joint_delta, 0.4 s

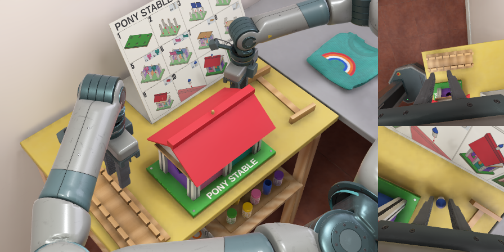R joints 77 35 -91 96 -102 83 -134, 620 -179 741, 0 0 -100, 26 -96 0, 42. L joints 109 60 -98 115 102 -93 -39, 525 340 974, 0 0 -100, 100 -7 0, 34. Torso joints 619. Base. Camera -26 666 1908, 45 -44 -78, -70 -71 0

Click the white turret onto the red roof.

R499499500498500500498473 B500500500
